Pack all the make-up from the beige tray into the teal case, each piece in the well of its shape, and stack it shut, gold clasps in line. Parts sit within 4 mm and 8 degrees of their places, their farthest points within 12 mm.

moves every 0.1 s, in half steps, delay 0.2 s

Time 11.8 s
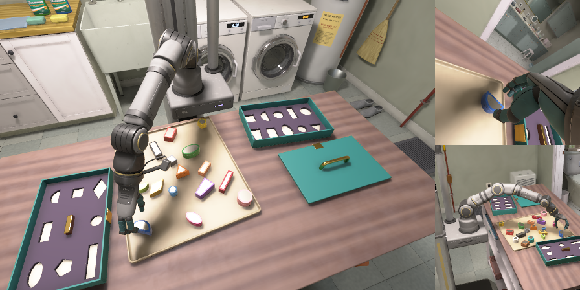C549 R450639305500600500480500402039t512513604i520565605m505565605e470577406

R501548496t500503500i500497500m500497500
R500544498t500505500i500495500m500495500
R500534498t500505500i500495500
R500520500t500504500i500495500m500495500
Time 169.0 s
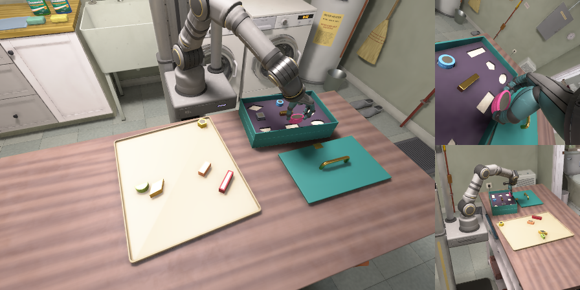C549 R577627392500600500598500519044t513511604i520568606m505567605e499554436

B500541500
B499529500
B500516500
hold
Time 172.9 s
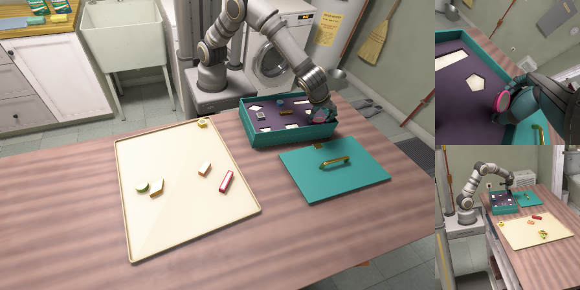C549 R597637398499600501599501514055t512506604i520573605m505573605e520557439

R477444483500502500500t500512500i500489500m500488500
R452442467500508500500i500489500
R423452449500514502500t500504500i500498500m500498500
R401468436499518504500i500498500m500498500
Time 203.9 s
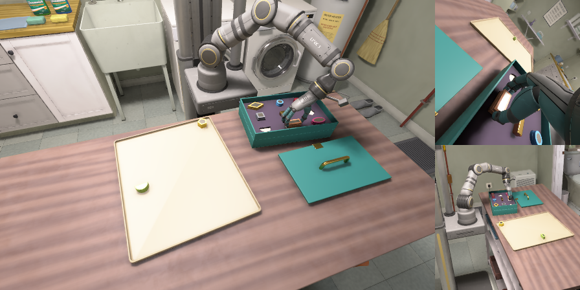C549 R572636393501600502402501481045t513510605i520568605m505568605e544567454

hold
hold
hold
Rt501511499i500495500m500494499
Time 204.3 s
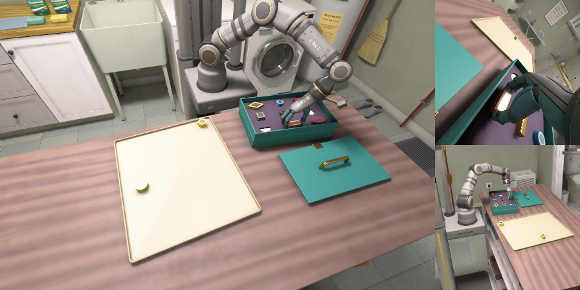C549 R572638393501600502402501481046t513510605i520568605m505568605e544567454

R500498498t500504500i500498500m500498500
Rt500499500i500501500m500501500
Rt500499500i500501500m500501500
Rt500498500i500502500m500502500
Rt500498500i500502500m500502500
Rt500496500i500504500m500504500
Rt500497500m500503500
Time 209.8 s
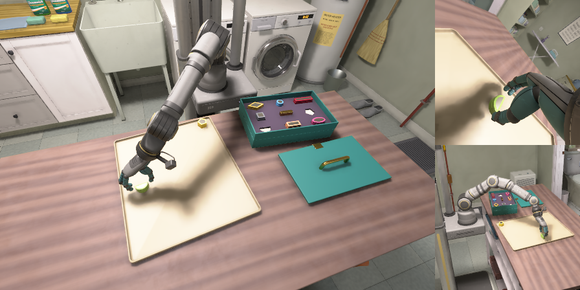C549 R443647335500600500408500461045t513510605i520568605m505568605e498574415

Rt500504500i500495500m500495500
Rt500504500i500495500m500498500
Rt500499500i500494500m500501500
Ri500494500
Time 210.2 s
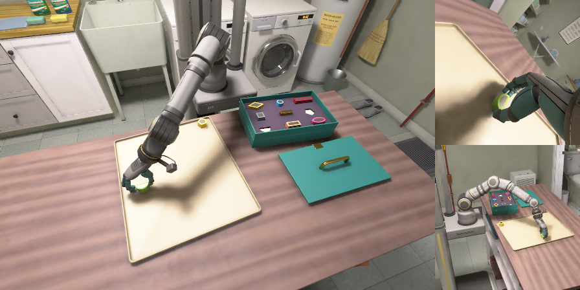C549 R443649335500600500408500461036t513514605i520561606m505564606e498575415

Ri500494500
R500500500t500504499i500499499m500498499
Rt501510499i500499499m500496499
R507498504
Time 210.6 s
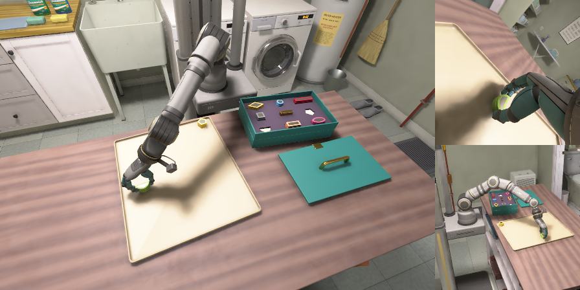C549 R443649335500600500408500461036t513512605i520557606m505564605e498575415

R519492512i499497499
R541482523t500508499i499496499m500496499
R567472535500502500500t500509498i499495499m500495499
R590466547500504500500
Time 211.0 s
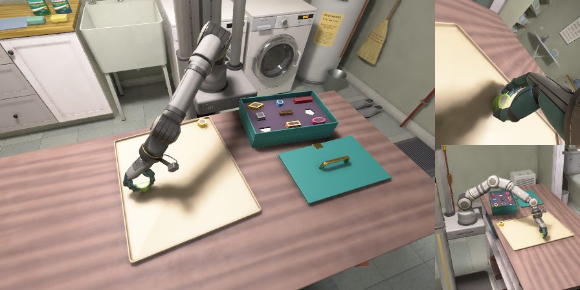C549 R447648337500600500408500461033t513515605i520558605m506564605e500573416

R607460557500506500500t500510498i499494499m500494499
R617458563502508500500t501511498
R622458566502508500500t501513498i499494499m500493499
R624458566502508500500t501514497i499493498
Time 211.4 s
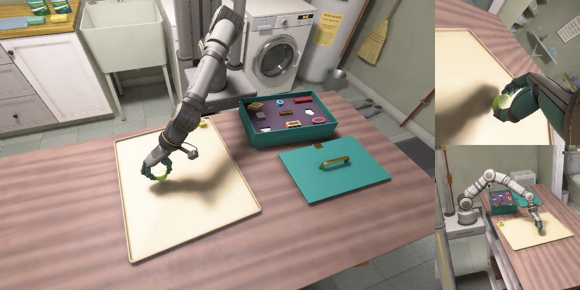C549 R462642345500600499407500464033t513515604i520558605m506563605e511564425

R624460566502508500500m499493498
R624460566502508500500t501514498
R624462566502508500500
R624464566502508500500
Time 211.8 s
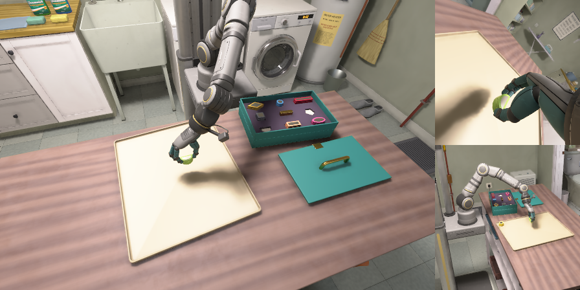C549 R483636356500600499405500468032t513515604i520557605m505563605e518557438

R624466566502508500500
R626468567500508500500
R626470567500508500500
R626474567500508500500
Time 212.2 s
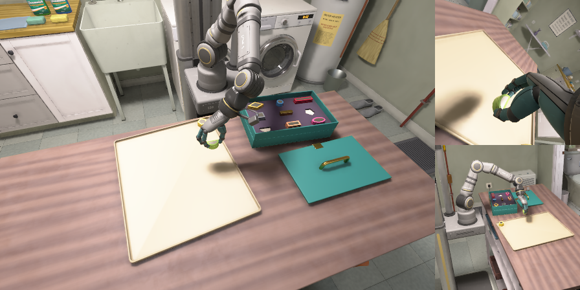C549 R503630367500600499404500472032t513515605i519557605m505563605e521552449

R626478567502508500500
R628484567502508500500
R628490567502508500500
R621506564502508500500
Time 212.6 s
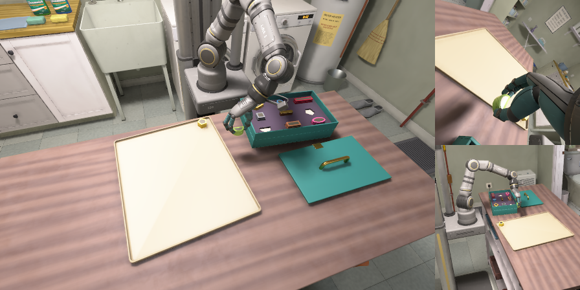C549 R524626378500600499403500476032t513515605i519557605m505563605e523551455

R610524559502506500500
R586538546502506500500
R557544529
R528536514500504500500
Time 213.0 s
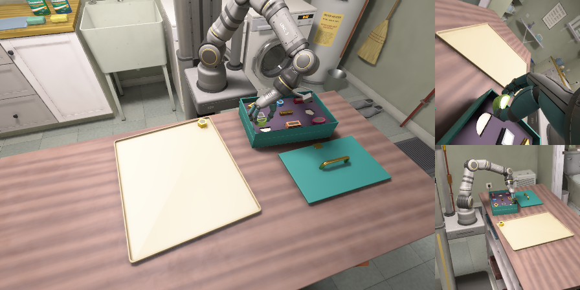C549 R543629388500600500402500480032t513515605i519557605m505563605e529554458

R509522504
R500510500
hold
hold
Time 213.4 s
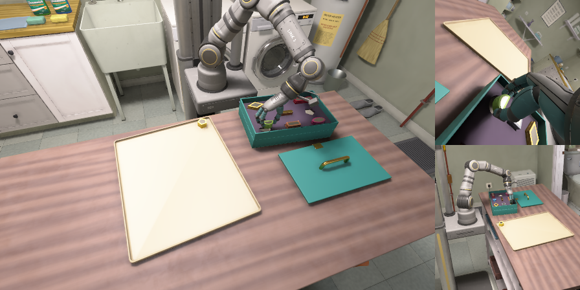C549 R547634390500600500402500482032t513515605i519557605m505563605e532556457

Rt500514497i500494499
hold
Rt499512498i500495499m501494498
Rt499509498i499496499m501495498
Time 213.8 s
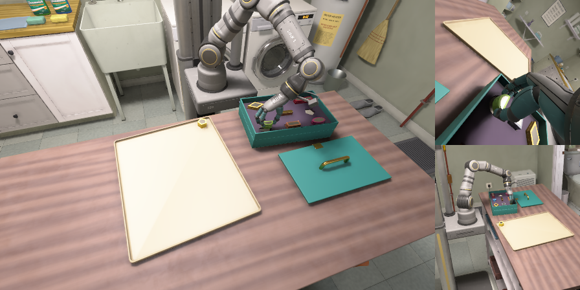C549 R547634390500600500402500482032t513515604i520557605m505563605e532556457

R498498499
Rt501509499
hold
R498500499
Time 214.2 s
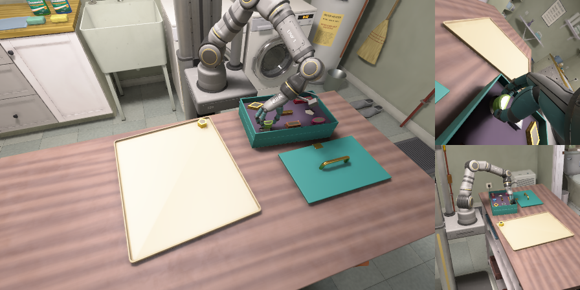C549 R547634390500600500402500482033t512515604i520557605m506563604e532556457

hold
hold
R497500497500496498500
R495502495497492497500
R495504495497492497500
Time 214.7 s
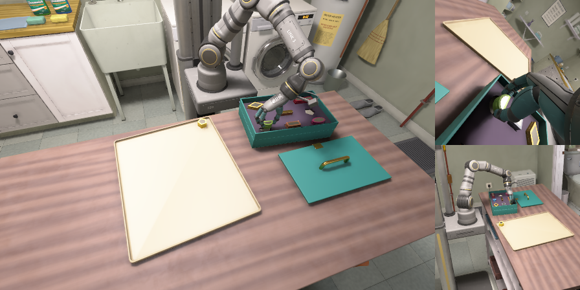C549 R547634390500600500402500482033t512515605i520557605m506563604e532556457

R495506495
R497508497500496498500
R498510499t502510498
R498514499
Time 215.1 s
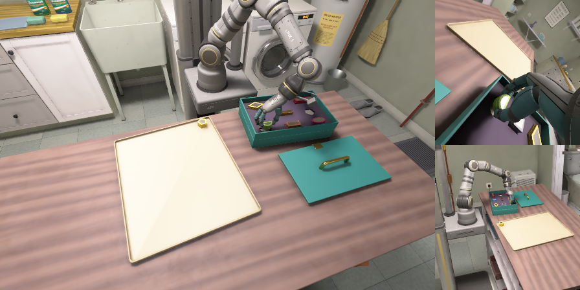C549 R546634389502600498402501478033t512515605i520557605m506563604e531555458

R498516499500500500500
R498514499
hold
hold
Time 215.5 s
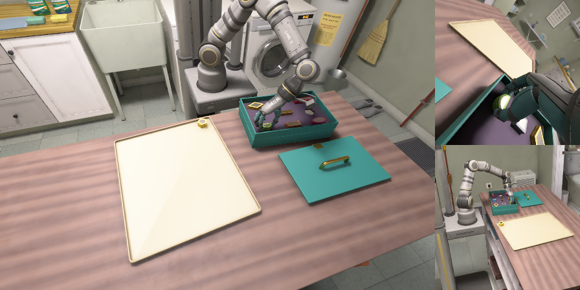C549 R546637389502600498403502477032t513515604i520557605m506563604e532555458

hold
R502498500t500507499i500497499m500496499
Rt500502500i500499500m500499500
Rt500499500i500501500m500501500
Rt500499500m500501500
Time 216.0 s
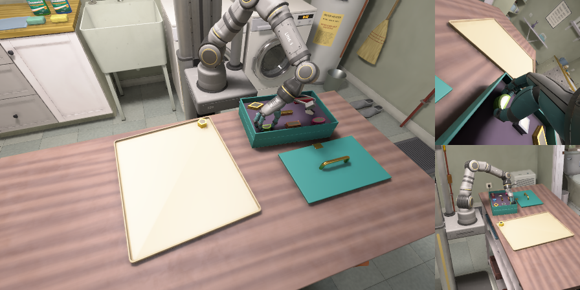C549 R546637389502600498403501477033t513515604i520557605m506563604e532556458

R500500500t500498500i500502500m500502500
Rt500498500i500503500m500502500
Rt500497500i500504500m500503500
Rt500499500i500507500m500502500
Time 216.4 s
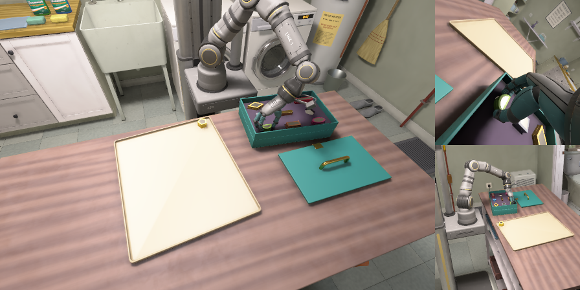C549 R546637389502600498403501477037t513513604i520559605m506565605e532556458

R498496499
R498482499
R494466500
R480446503502500501500
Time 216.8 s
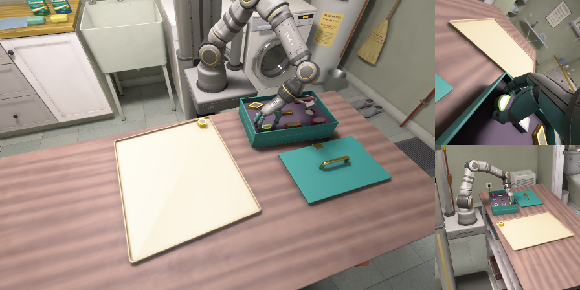C549 R546637389502600498403501477043t513511604i520566605m506567605e532555458

R459438510504500501500
R426450519509502502500
R398472528513504503500
R376498533516504504500
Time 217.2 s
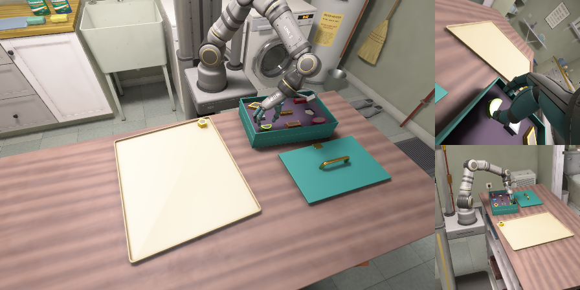C549 R543629390502600499403501477043t513511604i520567605m506567605e525551460

R369516537518504506500
R367530538518504506500
R369538537518504506500
R371544535517504504500
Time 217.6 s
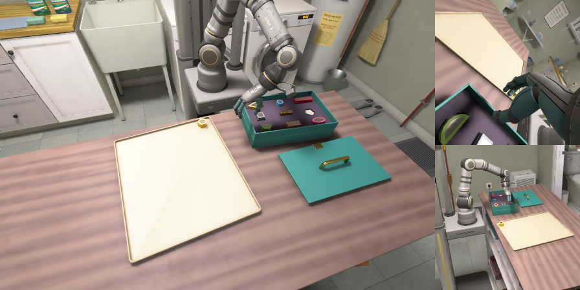C549 R521629397499600509402501480043t513511604i520567605m506567605e512546461

R372546534516504504500
R380546532516502504500
R392542529514502505500
R417532523511502503500
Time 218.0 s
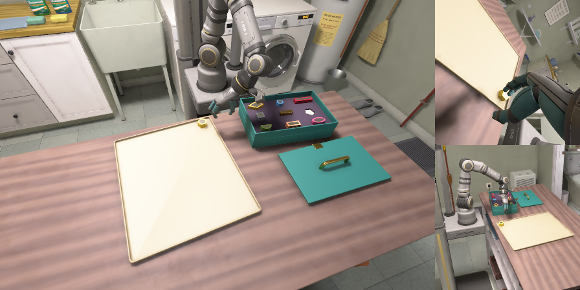C549 R502635402498598517402501482043t513511604i520567605m506567605e504545462

R440522517507502502500
R467512508
R484506504502500501500
hold
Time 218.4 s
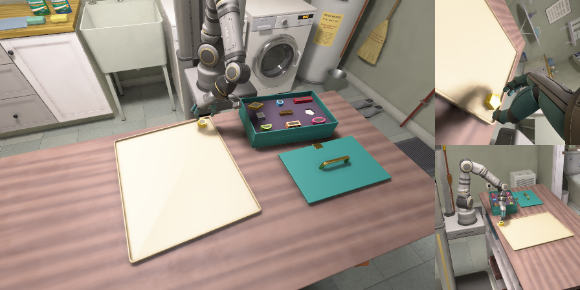C549 R488641407496597524401500483043t513511604i520567605m506567605e502544462

hold
hold
hold
hold
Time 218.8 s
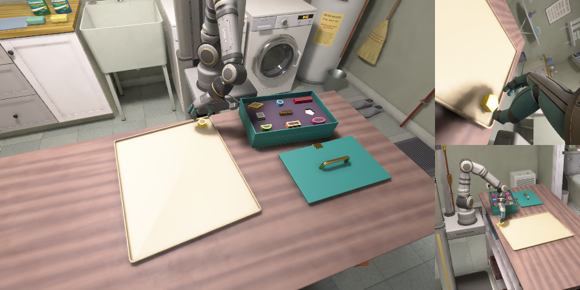C549 R487641407496597524401500483043t513511604i520567605m506567605e502544461

hold
R501500498
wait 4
R498508500
R498520500
R498532500500502500500
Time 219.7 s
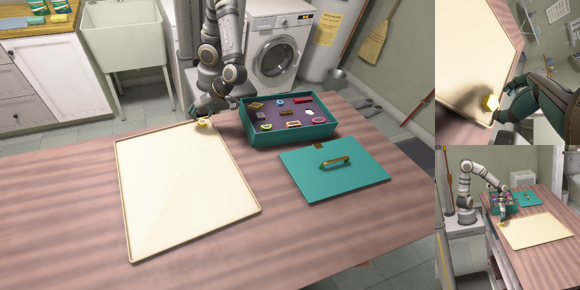C549 R488641407496597524401500483043t513511604i520567605m506567605e502545461

R500540500t500504500i500497500m500498500
R500536498t500506500i500495500m500496500e549512483
R500528498i500495500
R498518499t500504500i500495500m500496500
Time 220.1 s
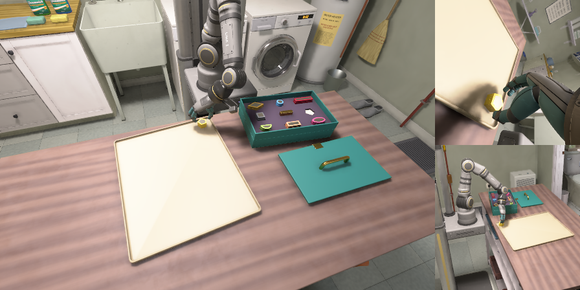C549 R488647407496597524401500484038t513514604i520564605m506566605e509546458

Rt500504500i500495500m500496500
Rt500504500i500495500m500496500
Rt500499500i499500500m500496500
Ri500501500m500496501
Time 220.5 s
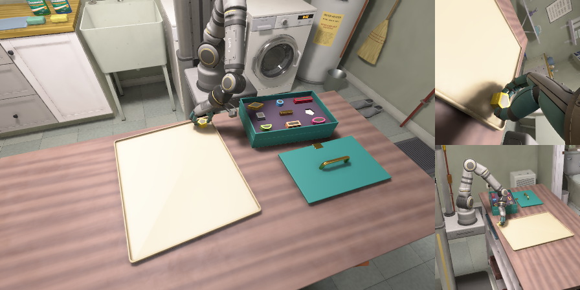C549 R487650407496597524401500484030t513518604i520559605m506561605e512547457

Rt500504499i500498499m499500500
Rt501511498i500495499m499499499
Rt501510499m500499499
R501492498t501509499i499495500m500497499
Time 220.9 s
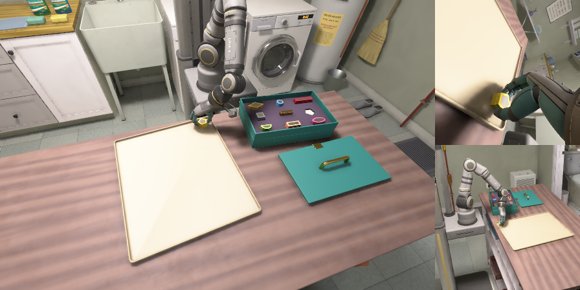C549 R487650407496597524401500484027t513519604i520559605m505560605e512547457

R502480500500498500500i499494499m500496499
R510458499500492500500t500510498i499493499m500495499
R523436500500484500500i499492499
R544424501500474500500t501511498
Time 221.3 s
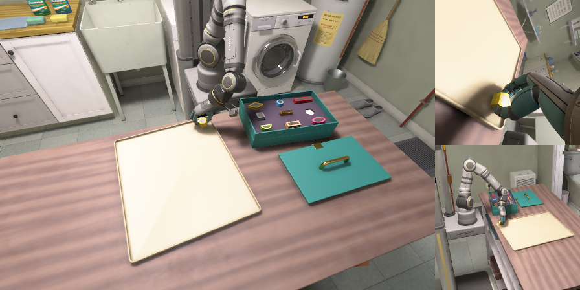C549 R488647407496597524402500482027t513520604i520559605m505559605e509546459

R565422504500464500500t501512497i499492498m500495498
R584430506500458500500t502513497m500494498
R598440506500454500500t502514497
R607452506502452500500
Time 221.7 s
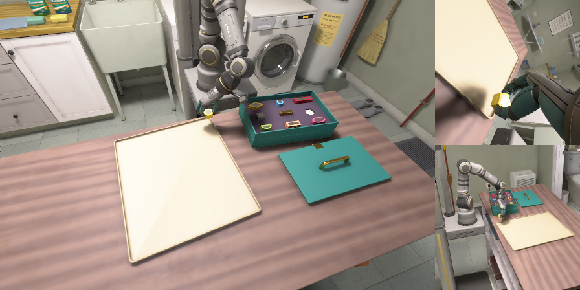C549 R499633408491597522407500462026t512520604i520558606m505559605e493544465

R612462509502452500500
R614470508502454500500i498492498
R615478508500454500500
R615484508500454500500
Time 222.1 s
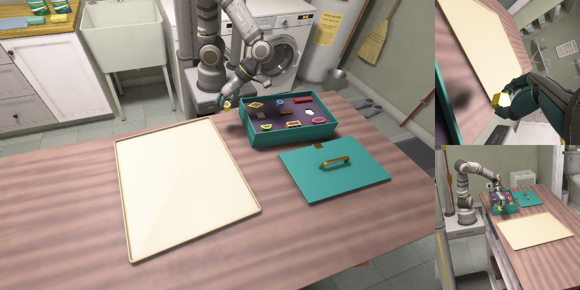C549 R515627409486597520419500441026t512520605i520558606m505559605e492544466

R615488508500452500500
R617492508500452500500
R617496508501454498500
R618500509501454498500
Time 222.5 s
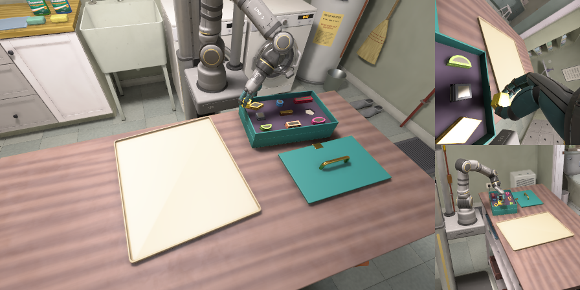C549 R534625410480597515438499422026t512520605i520558606m505559605e500544466

R616502510501454498500
R615506508500452500500
R615508508500454500500
R615512508500452498500e566516514
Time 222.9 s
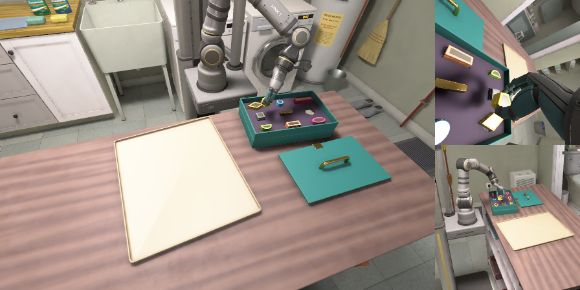C549 R553625411477597510460500408026t512520605i520558606m505559605e510545467

R614516508500454498500
R614520508500452498500
R612522509500454498500
R607524508500454498500
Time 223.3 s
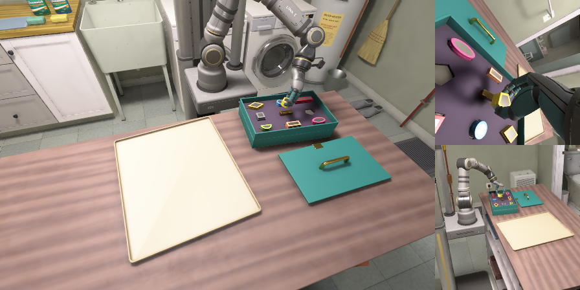C549 R572628413475597504486500401026t512520605i520558606m505559605e521548469

R598526506500458500500
R582526504500464500500
R560522501500474498500
R537514501501482498500
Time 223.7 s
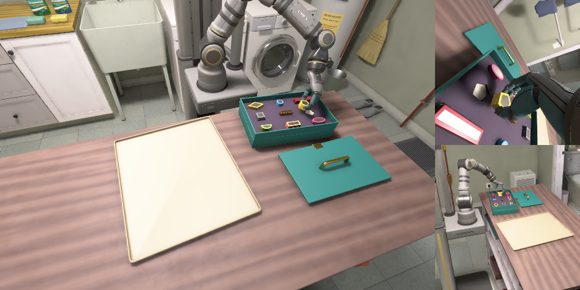C549 R590632414475597497511500401026t512520605i520558606m505559605e531553470

hold
hold
R500500498
hold
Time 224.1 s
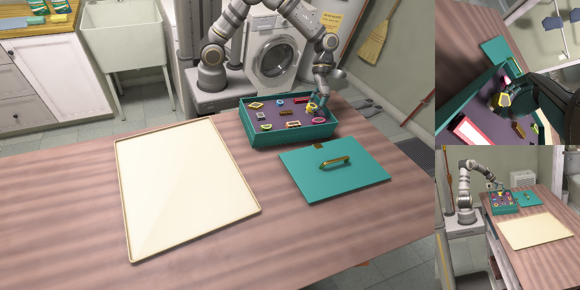C549 R595634414476597496519501402026t512520605i520558606m505559605e533554469

hold
R498500499501500496500
R498500499502500491500
R496500499503500487500
R496502499503500487500
R496506499501500489500
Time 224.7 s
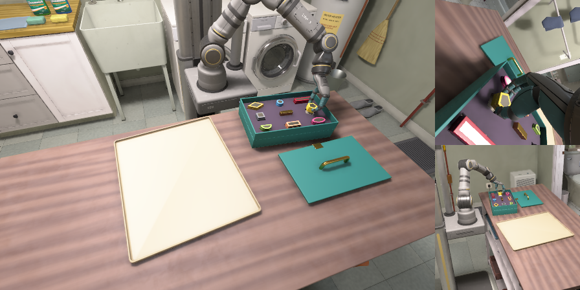C549 R595634414479598497519501402026t512520605i520558606m505559605e532554469

R498510499
R500514498
R500514498
R498510499
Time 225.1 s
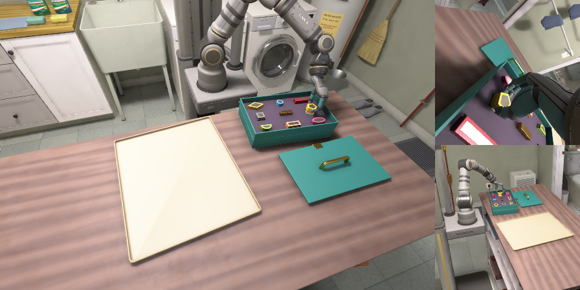C549 R594636414484599497519500402026t512520605i520558606m505559605e531553469

R498506499
hold
hold
hold
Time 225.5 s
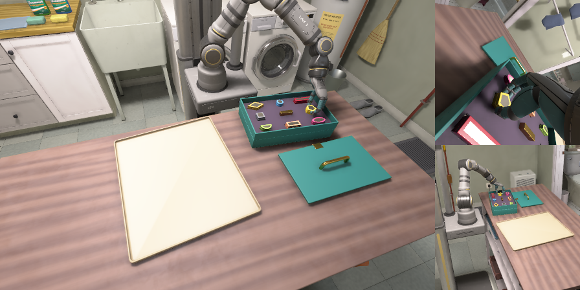C549 R594637414484599497519500402026t512520605i520558606m505559605e531553469

Rt501510498i499493498m500496499
Rt500504500i500498500m500499500
Rt500499500i500501500m500501500
Rt500499500i500501500m500501500
Rt500498500i500502500m500502500
